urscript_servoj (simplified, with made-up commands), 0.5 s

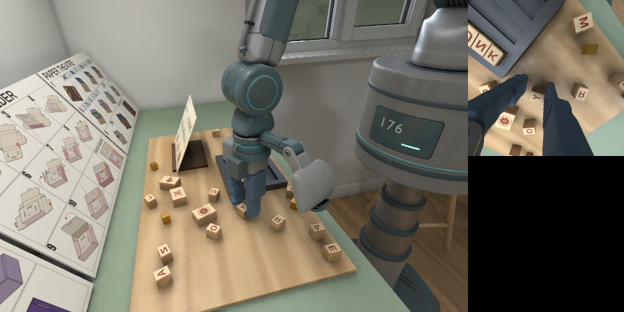R joints 8 56 105 1 19 -17, 545 -68 29, 0 1 -100, -13 99 1, 34. Torso joints 299. Base. Camera 768 242 381, -44 -74 -51, -84 53 -4
servoj([0.1346, 0.9732, 1.8401, 0.0240, 0.3269, -0.2909])
rq_move(160)
set_torso([0.299])
set_base([0.000, 0.000, 0.0000])

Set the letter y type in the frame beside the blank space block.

servoj([0.1307, 0.9725, 1.8437, 0.0058, 0.3189, -0.2699])
rq_move(216)
set_base([0.000, 0.000, 0.0001])
